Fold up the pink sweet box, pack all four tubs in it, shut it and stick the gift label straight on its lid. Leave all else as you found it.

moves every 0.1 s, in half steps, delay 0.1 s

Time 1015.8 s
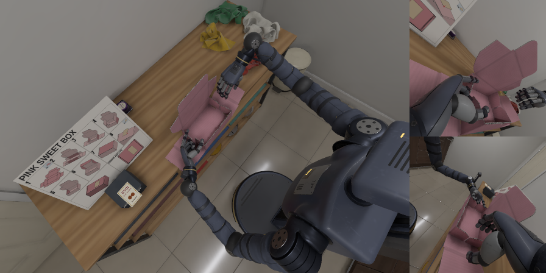C568 R526690380489599489434485427060t515509624i521584626m504584625r488585622l473587609e606687381 L485709326561501580579489440036t523475625i529392623m506457574r490460566l479461560e525733216

R560512580482512516500
R554522577480514520500
R547536566480516522500
R538552552480516522500
R522574534480516522500e546548477
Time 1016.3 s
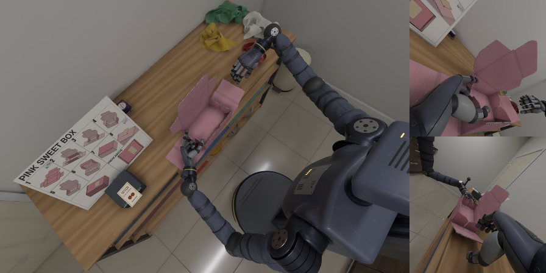C568 R541694399470592475431461439060t515509624i521584626m504584625r488585622l473587609e622693382 L485709326561501580579489440036t523475625i530391623m506457574r490460566l479461560e525733216

R508586517482514520500
R501562506489508513500
R498524502496504504500
hold
hold
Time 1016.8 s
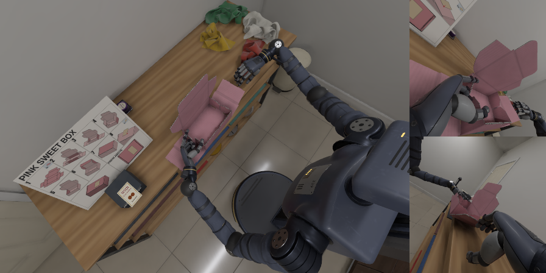C568 R544708403454583468433444452060t515509624i521584626m504584625r488585622l473587609e629703377 L485709326561501580579489440036t523475625i530391623m506457574r490460566l479461560e526733216

hold
hold
R496504502
R494504503
hold
hold
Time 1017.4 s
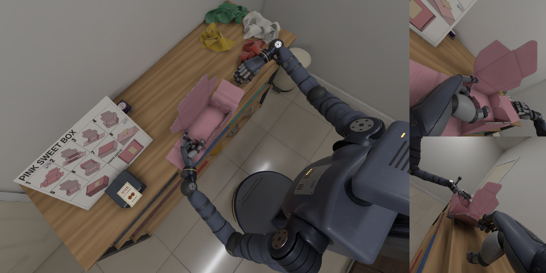C568 R544708404454583468432444452060t515509624i521584626m504584625r488585622l473587609e629703377 L485709326561501580579489440036t523475625i530391623m506457574r490460566l479461560e526733216

hold
R492518497t500506500i500494500m500495500r500492500l500494500
R487532491i500490500r500490500
R482538486i500496500m500495500r500495500l500494500
R482530484t500504500i500495500m500495500r500496500l500495500
R482506482500498500500t500504500m500495500
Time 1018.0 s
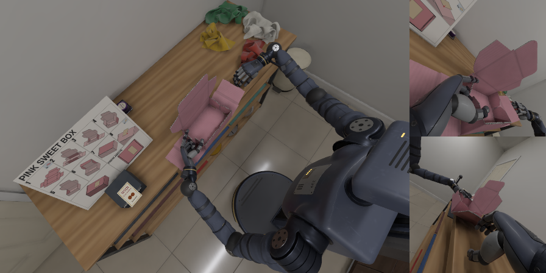C568 R542713402454583468432444452049t515514624i521576626m504580625r488577622l473581609e628705376 L485709326561501580579489440036t523475625i530391623m506457574r490460566l479461560e526733216

R480478482500496498500
R478466480502494498500t500503500i500497500m500499500
R478466480502492498500t500510499i500494499m500497499
R478468480502492498500t500501500i500501500m500499500
R478468480502492496500i500502500
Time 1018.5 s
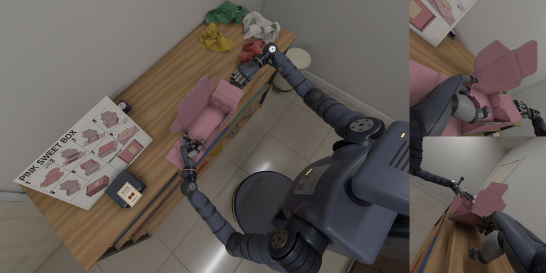C568 R537708396457584467434446448038t515520624i521572626m504575625r488575622l473577609e625704376 L485709326561501580579489440036t523475625i530391623m506457574r490460566l479461560e526733216

R476470478504490496500
R475472476505486493500m500501500
R473474473507484491500
R473476471507484491500
R473482469509484491500
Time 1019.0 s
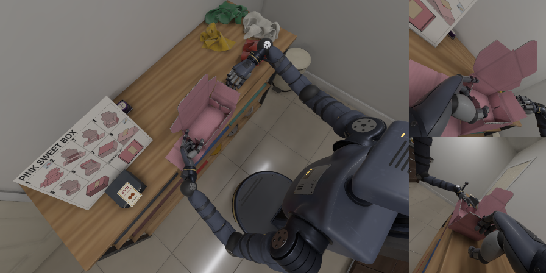C568 R532700389465587466437451439039t515519624i521574626m504574625r488575622l473577609e617699378 L485709326561501580579489440036t523475625i530391623m506457574r490460566l479461560e526733216

R470486467511484489500
R464492465511484489500m500503501
R460496466511488489500
R454500464513490489500m501504501 Li494500500
R454500466511492491500m501504500 Lt498498500i494502501
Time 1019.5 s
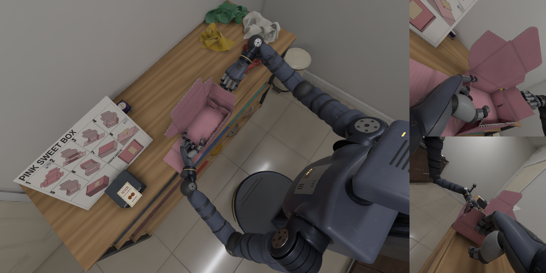C568 R526696382476592470443461428039t515519624i521574626m504572625r488575622l473577609e607693379 L485709326560502580579489440038t523475624i530387621m506457574r490460566l479461560e525732216

R458502466509496493500m500504500 Lt499496500i493504502
R466504463507498493500m500504500 Lt498495500i495498499
R479504476 Lt498495500i497497499
R488506485 Lt499495500i498497499
Rm499503500 Lt499495499i496499499
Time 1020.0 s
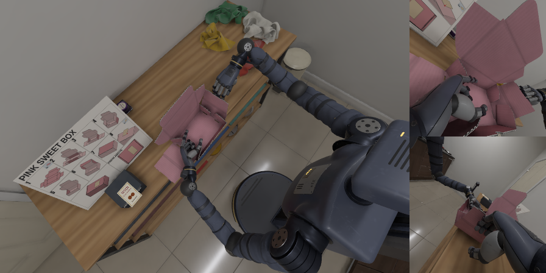C568 R518695375481595475444468424040t515519624i521574626m504574625r488575622l473577609e600691377 L485710326560502580579488440032t520469624i525388622m506457574r490460566l479461559e525732216

Lt500495499i495501500
Lt500495499i495499499
hold
hold
Lt500498500i498498499
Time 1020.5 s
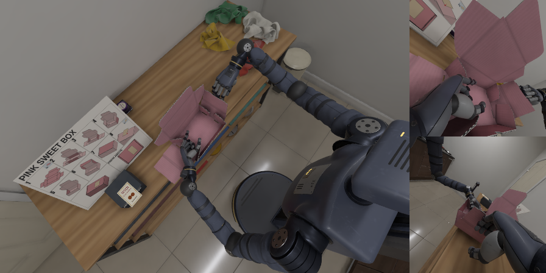C568 R517695374481595475444468424040t515519624i521574626m504575625r488575622l473577609e600691377 L485710326561503580579487440023t520462623i520391623m506457574r490460566l479461559e525732216

R496508496 Lt500497500i496496498
R498516500 Lt500495499i494496497
R503526506m501503500 Li494495497
R505532510 Li495497498
R507534511
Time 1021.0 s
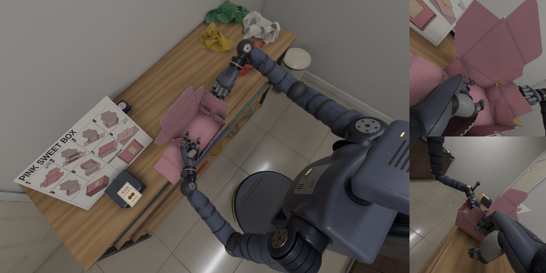C568 R518697375481595475444469424040t515519624i521574626m504575625r488575622l473577609e601692377 L485710326561502579579487440019t520457623i515390622m506457574r490460566l479461559e525732216

R507532511m500501499
R509528513
R512522519
R517514524m500499500 Li499499499
R519508526m500498501
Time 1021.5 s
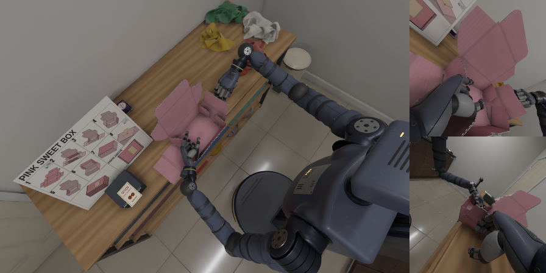C568 R521704379482595475444469423041t515519624i521574626m504576624r488575622l473577609e603694377 L485710326561503579579487440019t520456622i512387620m506457574r490460566l479461560e525732216

R519506524
R517504524
R517502524
R519498526
R519498524
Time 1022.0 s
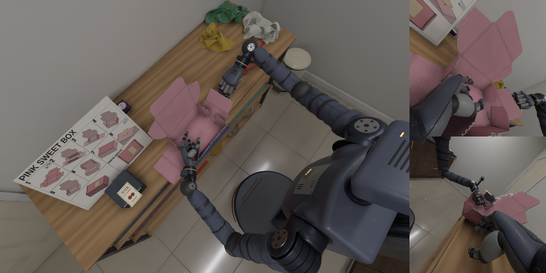C568 R526705385482595476444470423040t515519624i521574626m504574625r488575622l473577609e606693378 L485710326561503579579487440019t520456622i512387620m506457574r490460566l479461560e525732216

R512498517
hold
hold
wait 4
R500500498
hold
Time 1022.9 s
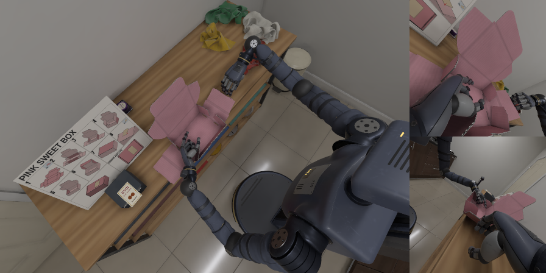C568 R528705389482595476444470423040t515519624i521574626m504574625r488575622l473577609e608692379 L485710326561503579579487440019t520456622i512387620m506457574r490460566l479461560e525732216

hold
hold
R498460500e499478510
R491424495502502498500
R469428471509506493500
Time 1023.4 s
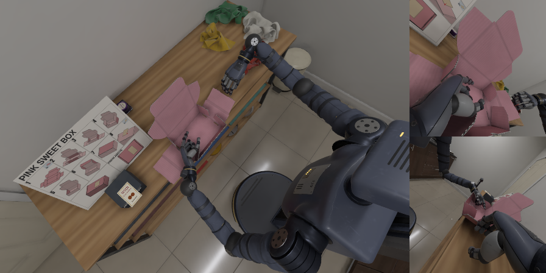C568 R528699389482595476443470423040t515519624i521574626m504574625r488575622l473577609e608691380 L485710326561503579579487440019t520456622i512387620m506457574r490460566l479461560e525732216

R442458442513510489500
R428480427515512488500
R426492425515512488500
R426502425513508489500
R426510425511506489500
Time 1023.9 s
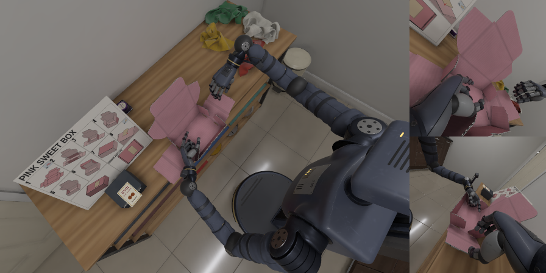C568 R513691373490599489434485426040t515519624i521574626m504574625r488575622l473577609e597685379 L485710326561503579579487440019t520456622i512387620m506457574r490460566l479461560e525732216

R426516425511504491500
R428520427511504491500
R433528430511504491500
R439542438509502491500
R460566460506502495500
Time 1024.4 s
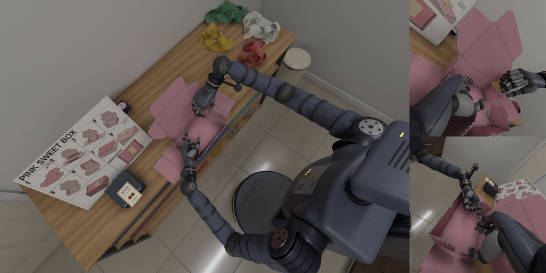C568 R495697354500600499431499428040t515519624i521574626m504574625r488575622l473577609e581682369 L485710326561503579579487440019t520456622i512387620m506457574r490460566l479461560e525732216

R482588484
R498598498
R500590502
R500568502
R500546502502500500500
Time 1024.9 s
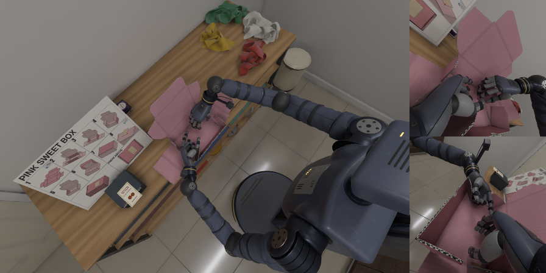C568 R491719350501600501430501428040t515519624i521574626m504574625r488575622l473577609e580691364 L485710326561503579579487440019t520456622i512387620m506457574r490460566l479461560e525732216

R500536502
R502546502 L498504500
R502548504 L496496502
Ri501503501 L494484505
Ri501504501m500502501 L490466505
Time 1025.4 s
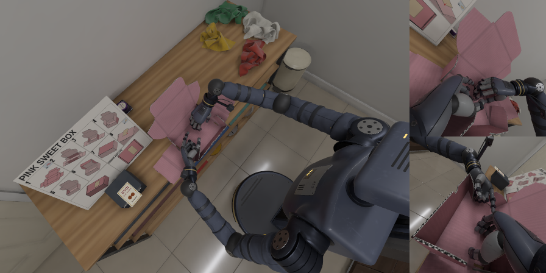C568 R491720350499600501430500428039t515518624i521572625m504573625r488575622l473577609e581693363 L486709326561502579579487440019t520456622i512387620m506457574r490460566l479461560e525732216

R503548506t500502501 L490452503
R494506505500500500500i501505501m500503501 L496516504
hold
Ri500505501
Ri500501501
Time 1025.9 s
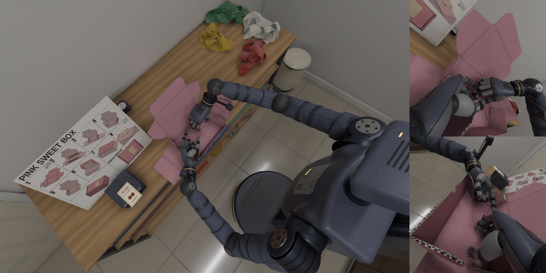C568 R490720350499600501430500428041t517519625i522576625m504575626r488575622l473577609e580693363 L485708326561501579579486440019t520456622i512387620m506457574r490460566l479461560e524732216

Rt498501500
R502514500m499500500
R506530503498500496500i500501500m500499500
R511544505i500501500
R511546505499498494500t499500500
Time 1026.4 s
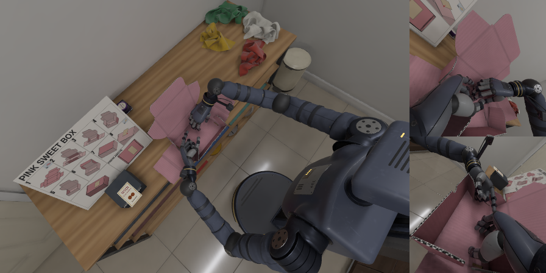C568 R491720350498600500430499429040t515520624i521576626m504575626r488575622l473577609e581693363 L485707326561501579579486440019t520456622i512387620m506457574r490460566l479461560e524732216

R511546507i501499500 L494498505
R516546516t500498500i501498499m500499499 L492476505498500500500
R527546527i501497499 L492452503
R538546538i502498500 L494440503498500502500
R547544547t501498501i501493500 L494440503
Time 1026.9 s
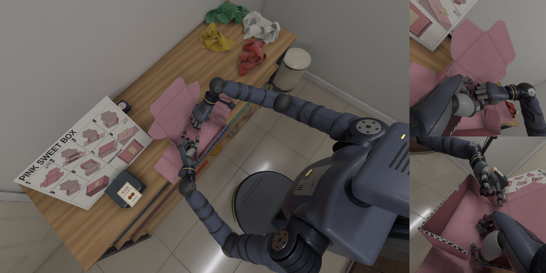C568 R493721352498600499431498428036t514529622i520584625m504575625r488575622l473577609e582694364 L484700325561502579579486440019t520456622i512387620m506457574r490460566l479461560e522731216

R552544555t502503500i500487500m500497500 L494442503
R550544555t502509498i500481498m500495499 L494450503498500500500
R543542550t502512497i500477498m500492499 L494474503
R534542539t502509497i500477498m500493499 L495494507
R523540528t501503499i500477499 L487504509498500502500
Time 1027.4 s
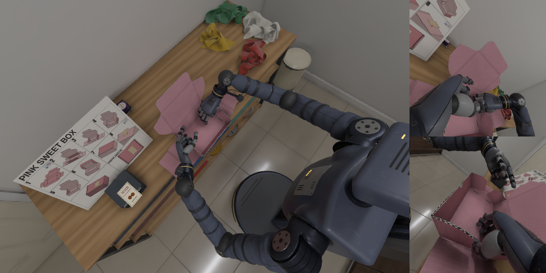C568 R502721361496600497431495428024t516541619i521588625m504572624r488575622l473577609e591696369 L484688325561503579579487440019t520456622i512387620m506457574r490460566l479461560e515727217

R514540519t500494502i500479499 L479504510496502504500
Rt498476506i500486500m500505502 L477504510495502507500
Ri499484500 L477504512495502507500
Rt498478504i499481500m500506502 L475506513494500505500
Rt498477504i499479499m500506502 L475506513494500505500
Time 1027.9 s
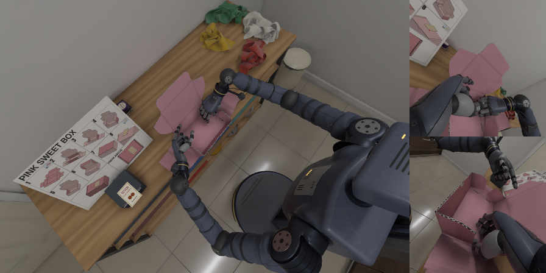C568 R503721362496600497431495428028t516536621i521586625m504571624r488575622l473577609e592697370 L479689326562509578579489439019t520456622i512387620m506457574r490460566l479461560e511725219

Rt498475504i500478499m500505502 L477504512495502507500
Rt499475503i500477498m500505501 L481508512494502505500
Rt499474503i500477497m500504501 L489518511
Rt498474502i499479497m500503501 L495530511498500500500
Rt498475502i499483497 L499534508
